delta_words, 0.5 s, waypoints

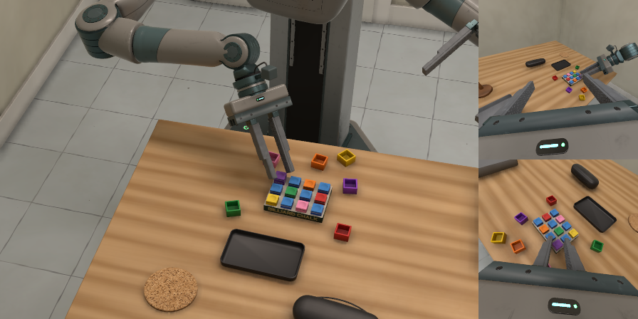R 74 1159 1170, 32 72 -61, -89 0 -46, 30. L 400 961 1180, -76 43 -49, -61 -22 76, 128. Camera 1204, -1 69 72, 100 1 0

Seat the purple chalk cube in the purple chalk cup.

R right 40 up 40 tipaway 0 close 4 L right 0 tipaway 0
